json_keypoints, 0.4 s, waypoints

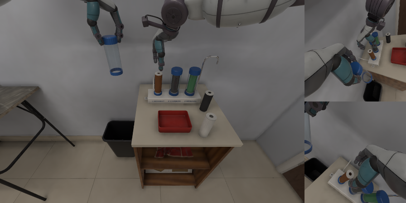R 821 -74 232, 0 0 -100, 99 11 0, 67, tips 22 14 153, 30 102 155, 6 102 155. L 787 133 350, 0 0 -100, -65 76 0, 49, tips 21 -23 153, 30 -93 154, 5 -92 154. Base. Camera 261 -5 462, 76 -5 -65, -6 -100 0
{"right": {"points": [820.9, -74.6, 351.7, 778.1, -78.9, 231.5, 864.7, -69.6, 231.9], "thumb": [21.7, 14.3, 153.4], "index": [29.8, 101.7, 154.8], "middle": [5.9, 102.0, 154.5]}, "left": {"points": [786.9, 132.8, 470.4, 764.4, 158.6, 350.4, 809.4, 106.7, 350.4], "thumb": [21.3, -23.3, 153.0], "index": [30.5, -93.0, 154.5], "middle": [4.9, -91.8, 154.1]}, "base": [0.0, 0.0, 0.000]}

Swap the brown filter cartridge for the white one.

{"right": {"points": [821.1, -72.7, 301.7, 793.3, -75.3, 181.6, 849.6, -69.4, 181.8], "thumb": [21.7, 30.1, 153.4], "index": [29.7, 84.5, 154.9], "middle": [5.9, 84.9, 154.5]}, "left": {"points": [787.0, 132.8, 470.7, 769.1, 153.1, 350.7, 804.6, 112.2, 350.7], "thumb": [24.2, -56.0, 144.9], "index": [29.4, -70.2, 149.3], "middle": [6.1, -81.6, 151.4]}}
